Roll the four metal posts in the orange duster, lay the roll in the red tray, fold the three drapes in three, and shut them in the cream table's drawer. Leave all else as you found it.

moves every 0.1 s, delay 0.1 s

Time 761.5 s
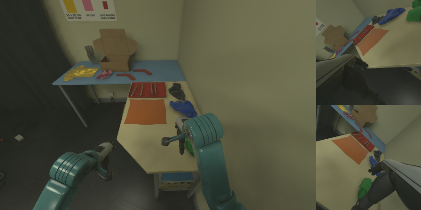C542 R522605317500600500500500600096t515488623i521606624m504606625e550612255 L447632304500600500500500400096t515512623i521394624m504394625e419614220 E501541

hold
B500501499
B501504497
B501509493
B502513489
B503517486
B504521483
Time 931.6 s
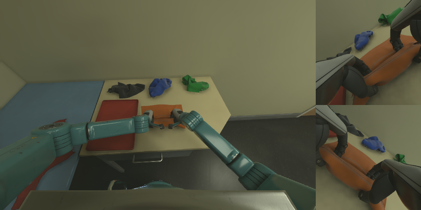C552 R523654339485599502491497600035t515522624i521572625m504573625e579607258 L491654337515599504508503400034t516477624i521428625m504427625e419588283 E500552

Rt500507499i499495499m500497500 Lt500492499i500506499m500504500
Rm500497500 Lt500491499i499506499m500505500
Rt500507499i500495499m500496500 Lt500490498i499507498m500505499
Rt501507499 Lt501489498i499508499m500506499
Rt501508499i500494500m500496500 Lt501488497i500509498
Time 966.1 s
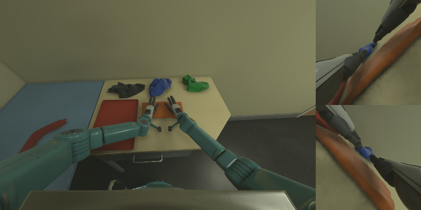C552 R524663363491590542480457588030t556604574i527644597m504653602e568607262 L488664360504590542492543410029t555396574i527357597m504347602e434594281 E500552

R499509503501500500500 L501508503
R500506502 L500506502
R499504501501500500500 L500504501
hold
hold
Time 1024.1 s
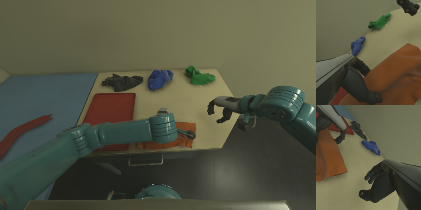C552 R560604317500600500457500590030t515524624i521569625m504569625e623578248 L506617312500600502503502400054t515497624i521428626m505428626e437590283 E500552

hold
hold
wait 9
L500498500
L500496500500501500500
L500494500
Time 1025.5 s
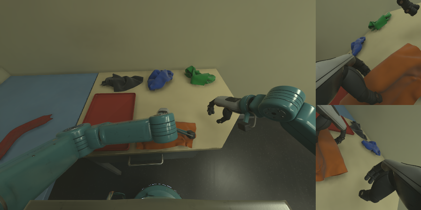C552 R560604317500600500457500590030t515524624i521569625m504569625e623578248 L506616312500600502502502400054t515497624i521428626m505428626e437590283 E500552

L499492501500502500500
L498489501499503500500
L498487501499503500500
L498486501499502500500e497492507
L498486502500502500500
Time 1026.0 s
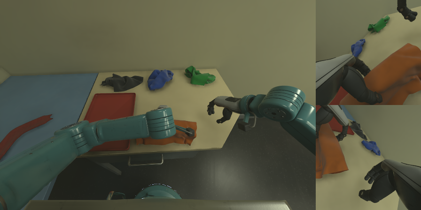C552 R560604317500600500457500590030t515524624i521569625m504569625e623578248 L506611312500600501498501400054t515497624i521428626m505428626e436587285 E500552

L498486502499503500500
L497486501499504500500e495489508
L496487502500504500500e492486510
L495488503500505500500e490487509
L494491504499506500500e488491505
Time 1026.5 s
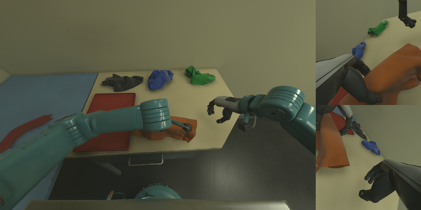C552 R561605317500600500457500590030t515524624i521569625m504569625e623578248 L504605314500600501491501400054t515497624i521428626m505428626e433582289 E500552

L492493504499508500500e484493503
L490495504499509500500
L488497506500510500500
L487498507500511499500
L487498506500512499500
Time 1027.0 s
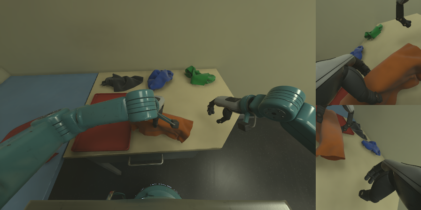C552 R560604317500600500457500590030t515524624i521569625m504569625e623578248 L498603317501600500472500404054t515497624i521428626m505428626e422579289 E500552

L487499506500511500500
L487498506500511500500
L487498506500511500500
L487498506500512500500
L487498506500512500500e481497492
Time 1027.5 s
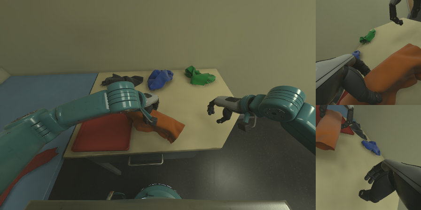C552 R561604317500600500457500590030t515524624i521569625m504569625e623578248 L491603319500600500454500411054t515497624i521428626m505428626e410576286 E500552

L487499507500511500500
L487499506500511500500
L487498506500511500500
L487498507500511500500
L486498507499511500500
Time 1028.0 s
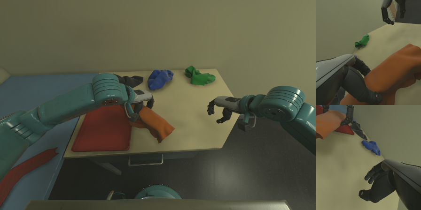C552 R561605317500600500457500590030t515524624i521569625m504569625e623578248 L484603323500600500437500423054t515497624i521428626m505428626e401574282 E500552

L486498506499511500500
L487498506500511500500
L487499506500512500500
L487499506500511500500
L487499506500511500500
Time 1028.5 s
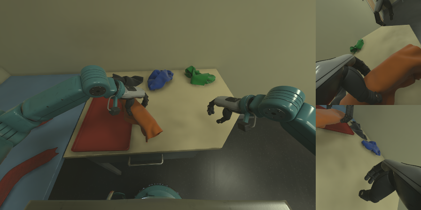C552 R560605317500600500457500590030t515524624i521569625m504569625e623578248 L477602326500600500422500438054t515497624i520428626m505428626e395570279 E500552

L487500505500511500500
L487500505500512500500
L486500505500512500500
L486500505500511500500
L486501504500511500500
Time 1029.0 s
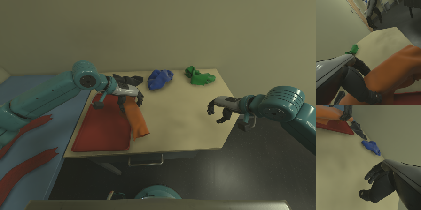C552 R560605317500600500457500590030t515524624i521569625m504569625e623578248 L470603329500600500410501456054t515497624i520428626m505428626e391567277 E500552

L486501503500511500500
L487501504500511500500
L486501504500511501500
L486501504500511501500
L486501504499511500500
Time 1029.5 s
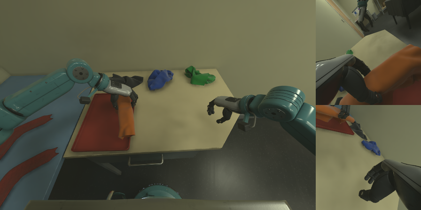C552 R560605317500600500457500590030t515524624i521569625m504569625e623578248 L462604331500600501403500475054t515497624i520428626m505428626e390566277 E500552

L487501504499511500500
L488502503500510500500
L490502503500508500500
L491503502500505501500
L492504501500504501500
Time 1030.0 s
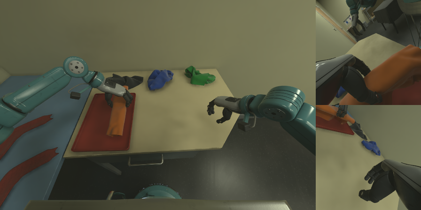C552 R561605317500600500457500590030t515524624i521569625m504569625e623578248 L456606332501600500400501491054t515497624i520428626m505428626e390566277 E500552

L492506500
L494505500500501500500
L495504500
L496503500
L498502500
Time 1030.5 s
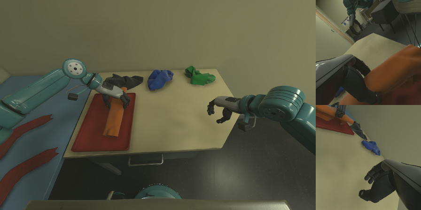C552 R561605317500600500457500590030t515524624i521569625m504569625e623578248 L453609332500600500400500493054t515497624i520428626m505428626e389567276 E500552

L499501500
hold
hold
hold
L500499500500501500500
L499499500
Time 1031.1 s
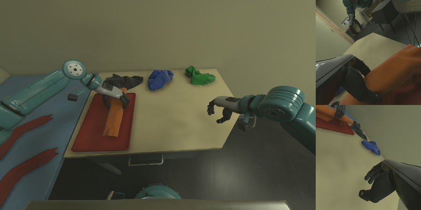C552 R561605317500600500457500590030t515524624i521569625m504569625e623578248 L453609333500600500400500493054t515497624i520428626m505428626e389567276 E500552

L498500500
L496502499
L494504499
L493504499
L493504499500500501500
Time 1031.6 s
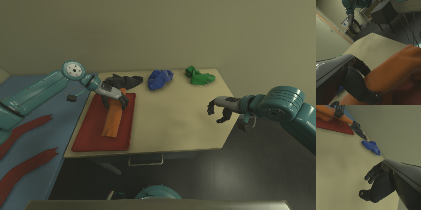C552 R561605317500600500457500590030t515524624i521569625m504569625e623578248 L451611332501600500400501494054t515497624i520428626m505428626e388568274 E500552

L493504499
L492505499
L492505500
L493505500
L493504499
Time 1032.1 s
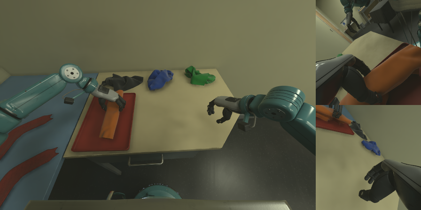C552 R561605317500600500457500590030t515524624i521569625m504569625e623578248 L447614332500600500400500494054t515497624i520428626m505428626e387568273 E500552

L493504499
L493504500e497497498
L493505500500501500500
L493505499
L493505499
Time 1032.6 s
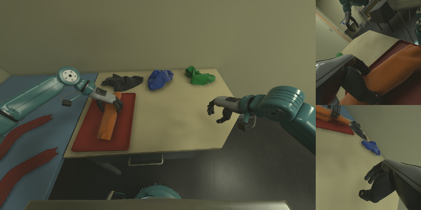C552 R561605317500600500457500590030t515524624i521569625m504569625e623578248 L443617331500600500400500495054t515497624i520428626m505428626e386568271 E500552

L493504500
L493504500
L493505499
L493505499500501500500
L492504500
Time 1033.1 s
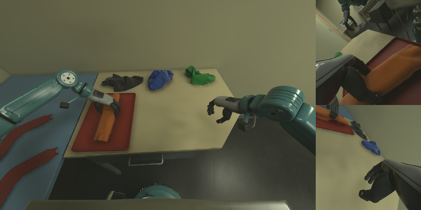C552 R561605317500600500457500590030t515524624i521569625m504569625e623578248 L439620331500600500400500496054t515497624i520428626m505428626e385568270 E500552

L492503500
L492504499
L492504499
L492504500
L492503500
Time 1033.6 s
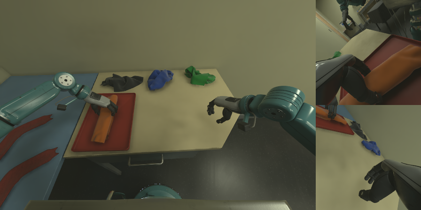C552 R561605317500600500457500590030t515524624i521569625m504569625e623578248 L435623331500600500400500496054t515497624i520428626m505428626e384569268 E500552

L492503500
L492503500
L493503500
L493503500
L495502499
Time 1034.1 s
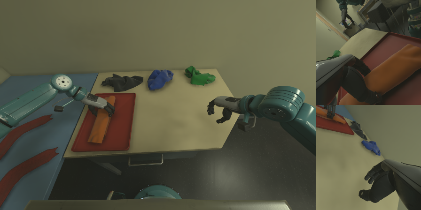C552 R561605317500600500457500590030t515524624i521569625m504569625e623578248 L430625331500600500400500496054t515497624i520428626m505428626e384569267 E500552

L497501499
hold
hold
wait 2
L499499500
L499500500
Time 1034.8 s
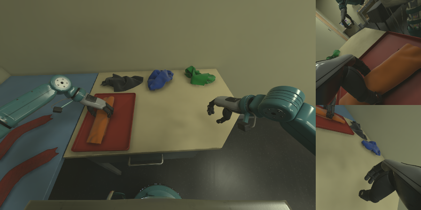C552 R561605317500600500457500590030t515524624i521569625m504569625e623578248 L429626331500600500400500496054t515497624i520428626m505428626e383569267 E500552

L498501500
L498501500
L498501500
L498502500
L498502500
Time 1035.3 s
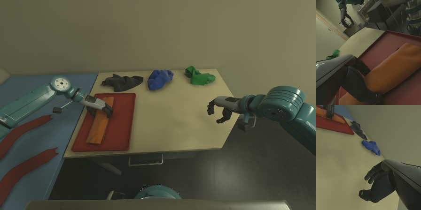C552 R561605317500600500457500590030t515524624i521569625m504569625e623578248 L428627331500600500400500496054t515497624i520428626m505428626e383570267 E500552

L498501500
L498501500
L497502500
L497503500
L500499500
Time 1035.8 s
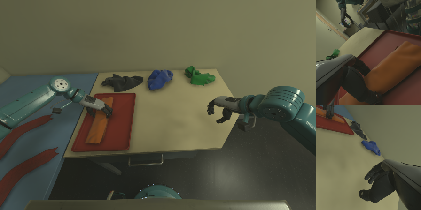C552 R560605317500600500457500590030t515524624i521569625m504569625e623578248 L427628331501600500400501496054t515497624i520428626m505428626e383570267 E500552

hold
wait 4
L501501500t502462495i500522494m500512496
Lt502472498i500511497m499504498
Lt501491501i500491501m499488500
Lt500504500i500477500m499479500
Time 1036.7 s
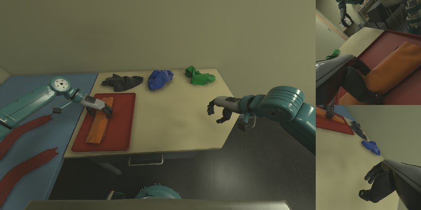C552 R561605317500600500457500590030t515524624i521569625m504569625e623578248 L428628331500600500400500496055t515496625i521426626m504425626e383570267 E500552

Lt500508499i500476499m500477499
Lt500511499
Lt500505499i500494499m500494499
Lt500501500
hold
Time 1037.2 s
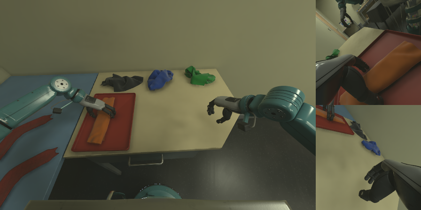C552 R560605317500600500457500590030t515524624i521569625m504569625e623578248 L428628331500600500400500496085t515503624i521403625m504403625e383570267 E500552

hold
L500498500i500501500
L500496500
L500493500500499500500
L500490500
L500487500500499500500
L500486500
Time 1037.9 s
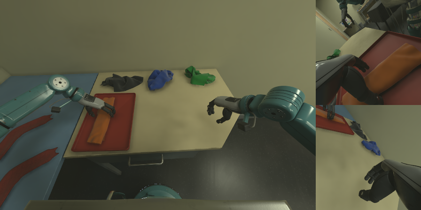C552 R560605317500600500457500590030t515524624i521569625m504569625e623578248 L428623331500600500400500495084t515503624i521404625m504403625e382568266 E500552

L500486500500499500500
L500485500500498500500
L500485500500497500500
L501486500500496499500
L504488501500493499500
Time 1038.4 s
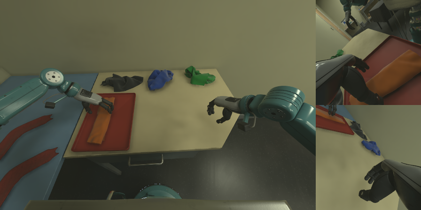C552 R560605317500600500457500590030t515524624i521569625m504569625e623578248 L428616331500600500400500491084t515503624i521404625m504403625e380565265 E500552

L506489502500490498500
L507490502500488498500
L508491501500487497500
L509491502501486497500
L509491502501485497500
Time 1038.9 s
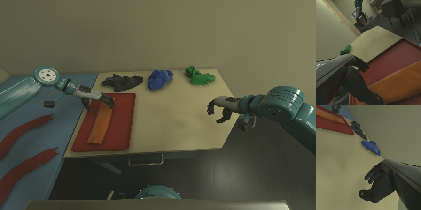C552 R560605317500600500457500590030t515524624i521569625m504569625e623578248 L432611332504600501404504471084t515503624i521404625m504403625e378564262 E500552

L509491502501485497500
L508491502501485498500
L509490502502485498500
L509491501502486498500
L509491501501486497500
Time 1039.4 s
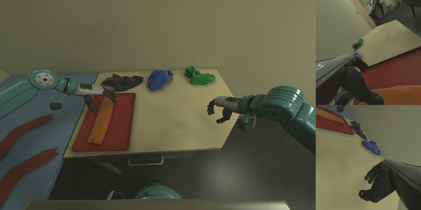C552 R560605317500600500457500590030t515524624i521569625m504569625e623578248 L437606333507600505416508446084t515503624i521404625m504403625e375562258 E500552

L509492502501485498500
L509491502502485498500e497495498
L509491501502485498500
L509490501502485498500
L509491502502486498500
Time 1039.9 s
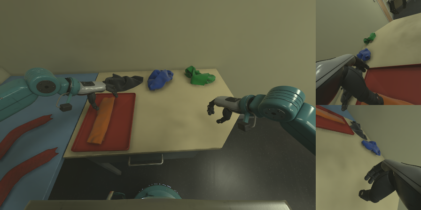C552 R560604317500600500457500590030t515524624i521569625m504569625e623578248 L441601334508599510434513426084t515503624i521404625m504403625e374560258 E500552

L509492502502487498500
L507493502502489499500
L505495501502492499500
L503497500501495499500
hold
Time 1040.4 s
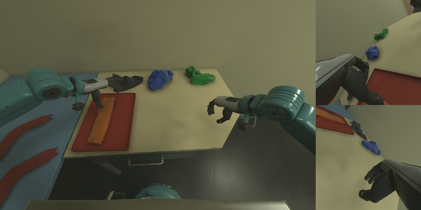C552 R561604317500600500457500590030t515524624i521569625m504569625e623578248 L445597335509598515451518414084t515503624i521404625m504403625e375562259 E500552

hold
hold
R500499500 L501499500
hold
Re501504503 L500499500e499503502
Re502507506 Le498507504
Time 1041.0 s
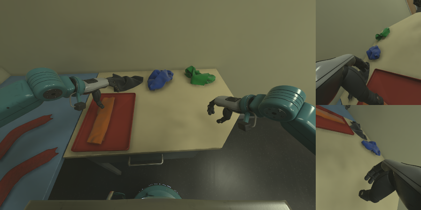C552 R561604317500600500457500590030t515524624i521569625m504569625e623577249 L445596335509598515451517414084t515503624i521404625m504403625e375562259 E500552

R500499500e503510508 Le498509505
Re503510509 Le498510505
Re503511510 Le498511506
Re503512512 Le498512507
Re503513513 Le498514508
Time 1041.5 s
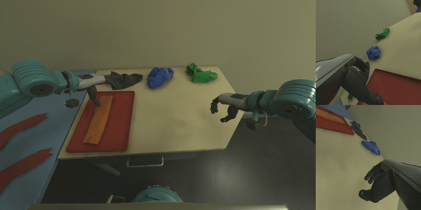C552 R561594312500600500457500590030t515524624i521569625m504569625e624574249 L445586331509598515451517414084t515503624i521404625m504403625e374558258 E500552

Re502514514 Le498514509
Re502514514 Le499514509
R500500500e502512514 Le499513508
Re501511513 L500500500e499512508
Re501510511 Le499510507
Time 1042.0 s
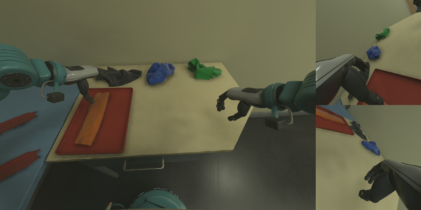C552 R561584308500600500457500590030t515524624i521569625m504569625e625570252 L445576326509598515451517414084t515503624i521404625m504403625e373555257 E500552

R500501500e500508509 L500501500e500509506
R500501501e500506507 Le500507505
Re500503504
hold
hold
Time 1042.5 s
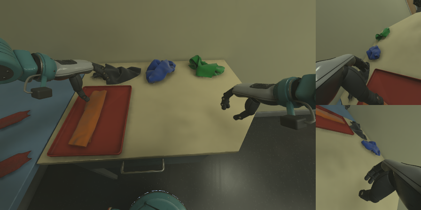C552 R561579305500600500457500590030t515524624i521569625m504569625e626568252 L445571324509598515451518414084t515503624i521404625m504403625e373553256 E500552

hold
hold
hold
R500500503
R501501507
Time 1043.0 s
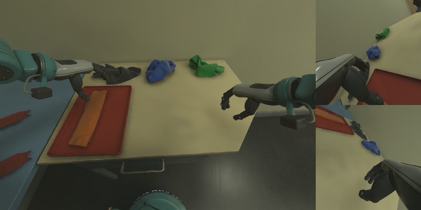C552 R561579306500600500457500590030t515524624i521569625m504569625e625568253 L445571324509598515451517414084t515503624i521404625m504403625e373553257 E500552

R503501513501500500500
R504500518
R504500524501501501500
R505501529502501501500
R506501533502501501500
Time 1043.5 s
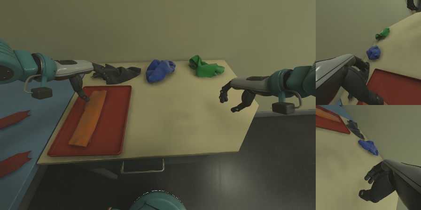C552 R563579317499600502458498591030t515524624i521569625m504569625e623570257 L445571324509598515451517414084t515503624i521404625m504403625e373553256 E500552

R506501534503501501500
R506501535
R506501535502501501500
R506501535503501501500
R506501534503501501500
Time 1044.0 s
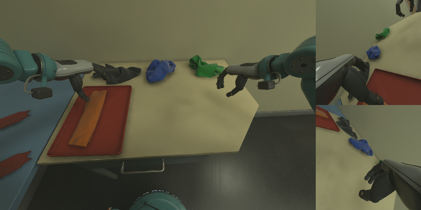C552 R565580335497600505459494591030t515524624i521569625m504569625e617571265 L445571324509598515451517414084t515503624i521404625m504403625e373553256 E500552

R506501534503501501500
R506501534
R506501535503501500500
R506501535503501500500
R506501534503501501500
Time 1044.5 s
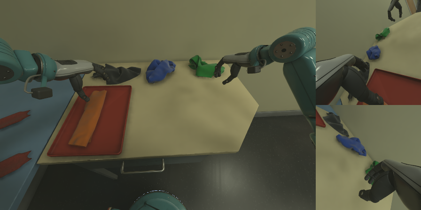C552 R568580354496600509460490591030t515524624i521569625m504569625e610571274 L445571324509598515451517414084t515503624i521404625m504403625e373553257 E500552

R506501534
R506502532502501500500
R505503530
R505504527
R505505526500500500500
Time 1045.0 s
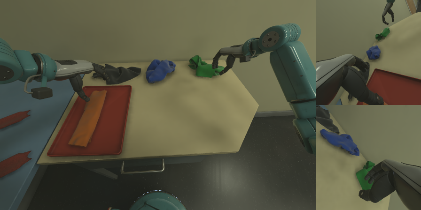C552 R571582371495599511461488591030t515524624i521569625m504569625e603567283 L445571324509598515451517414084t515503624i521404625m504403625e373553256 E500552

R504506524499501499500
R504507522499501499500
R504507520499500499500
R504507518498500499500
R503506516
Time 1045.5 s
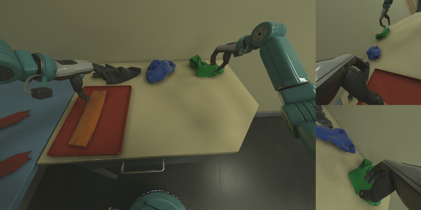C552 R573585382496600507461492592030t515524624i521569625m504569625e595562290 L445571324509598515451517414084t515503624i521404625m504403625e373553256 E500552

R502505513499500499500
R502503509
R501502505
R500501502
hold
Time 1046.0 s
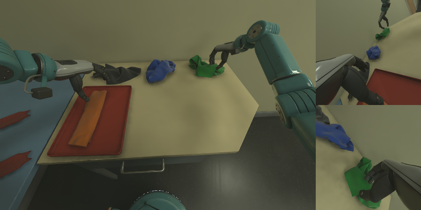C552 R574587387497600507461493592030t515524624i521569625m504569625e591558293 L445571324509598515451517414084t515503624i521404625m504403625e373553256 E500552

hold
R500501500502500501500
R500503501504500502500
R500505502507500503500
R500507502511500504500
R501509502513500505500
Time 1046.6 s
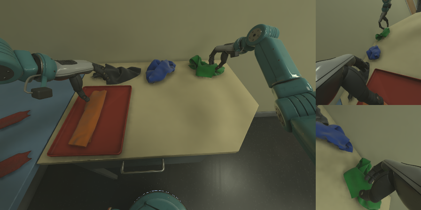C552 R574589388493598517462482591030t515524624i521569625m504569625e594564290 L445571324509598515451517414084t515503624i521404625m504403625e373553256 E500552

R500510502513500506500
R500509502513500506500
R500509502513500505500
R500509502510500504500
R499509501507500503500
